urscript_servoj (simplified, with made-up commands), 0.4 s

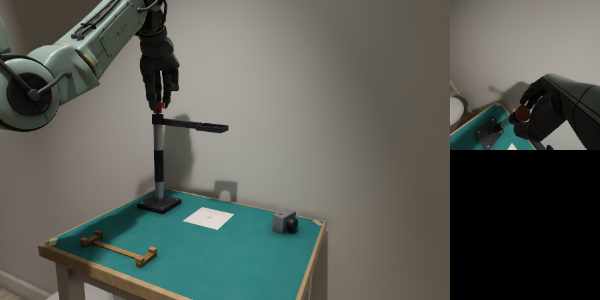R joints 1 25 107 11 -97 -15, 672 51 293, 0 -1 -100, 94 33 0, 43, tips 19 25 149, 31 87 150, 8 87 149, -14 48 78. Torso joints 743. Camera 36 -457 347, 88 42 -22, 44 -90 3
servoj([0.0097, 0.4286, 1.8729, 0.1966, -1.6849, -0.2627])
rq_move(161)
set_thumb([0.019, 0.025, 0.149])
set_index([0.031, 0.087, 0.150])
set_middle([0.008, 0.087, 0.149])
set_ring([-0.014, 0.048, 0.078])
set_torso([0.743])

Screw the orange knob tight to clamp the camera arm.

servoj([0.1181, 0.5717, 1.6183, 0.6066, -1.8416, -0.8872])
rq_move(171)
set_thumb([0.019, 0.029, 0.149])
set_index([0.031, 0.083, 0.150])
set_middle([0.008, 0.084, 0.149])
set_ring([-0.014, 0.048, 0.079])
